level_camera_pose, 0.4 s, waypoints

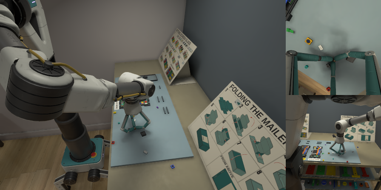R -63 640 529, 0 100 0, 31 0 -95, 7, tips 0 -9 166, 9 4 167, -10 5 167. Base. Camera 633, -2 61 79, 100 4 0
R484660382500600500531500405007t500500500i500500500m500500500 B500500500

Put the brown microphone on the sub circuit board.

R482655387500600500544500410005i498500499m502500500
